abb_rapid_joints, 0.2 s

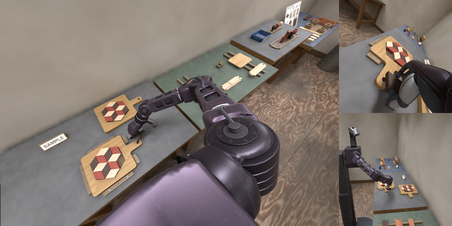R joints 55 42 -94 91 93 -36 -50, 417 -77 63, -2 0 -100, 10 100 0, 21, tips 14 16 91, 14 62 92, 5 37 54, -8 34 48, -18 34 44. Torso joints 858. Base. Head -40 57. Camera 104 -47 705, 41 -35 -84, -64 -77 0
MoveAbsJ [55.2,42.3,-93.5,90.5,93.5,-35.8,-49.6], vmax, fine, tool0;
g_MoveTo 21.0;
Set_thumb [14.0,16.0,90.7];
Set_index [13.6,61.9,92.0];
Set_middle [5.5,37.2,53.6];
Set_ring [-7.9,34.3,48.3];
Set_little [-17.9,33.8,43.6];
Set_torso [857.6];
Set_base [0.0,0.0,0.0];
Set_head [-40.0,57.4];

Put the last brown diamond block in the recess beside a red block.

MoveAbsJ [57.3,36.7,-97.7,94.1,84.7,-33.9,-35.5], vmax, fine, tool0;
g_MoveTo 6.0;
Set_thumb [14.1,24.0,88.6];
Set_index [14.8,54.0,89.6];
Set_middle [5.5,37.4,53.2];
Set_ring [-8.0,34.5,47.9];
Set_little [-17.6,33.8,43.2];
Set_head [-39.9,57.4];
